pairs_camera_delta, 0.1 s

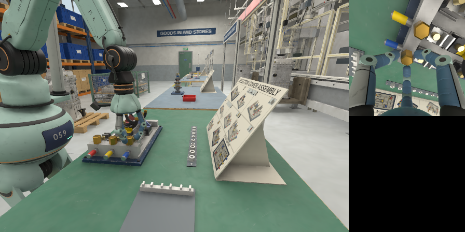R -155 70 557, 2 96 29, 26 -28 92, 33, tips 0 -24 146, 22 12 147, -21 12 146. Base. Camera 1120, -2 -96 -29

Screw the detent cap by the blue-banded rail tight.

position x=+0 y=+0 z=+0 rotation rx=-0.4 ry=-25.0 rz=-7.4 grip=+1 thumb thumb_x=+0 thumb_y=+0 thumb_z=+0 index index_x=+0 index_y=+1 index_z=+0 middle middle_x=+0 middle_y=+0 middle_z=+0 | base forward=+0 left=+0 turn_left=+0.0
